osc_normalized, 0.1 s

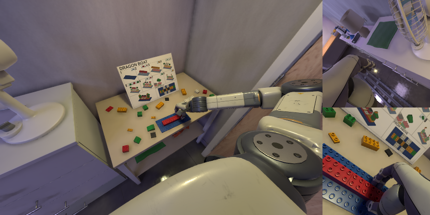R 444 -363 27, 0 0 -100, 100 -3 0, 29, tips 15 23 124, 24 67 125, 7 67 125, -11 43 56, -22 42 51. L 323 242 522, -5 4 -100, -45 -89 -2, 96, tips 15 12 123, 21 -106 124, 4 -106 125, -13 -107 122, -28 -104 102. Base. Head -29 48. Camera 118 -38 600, 58 -33 -74, -49 -87 0

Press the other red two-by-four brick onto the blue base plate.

[0.002, -0.002, 0.013, 0.000, 0.000, 0.000, 0.12, 0.000, -0.038, 0.001, 0.002, 0.043, 0.001, 0.001, 0.043, 0.001, 0.001, -0.008, 0.014, -0.003, -0.006, 0.007, 0.000, 0.000, 0.000, 0.000, 0.000, 0.000, -1.00, 0.000, 0.000, 0.000, 0.000, 0.000, 0.000, 0.000, 0.000, 0.000, 0.000, 0.000, 0.000, 0.000, 0.000, 0.000, 0.000, 0.000, 0.000, 0.000, 0.000]
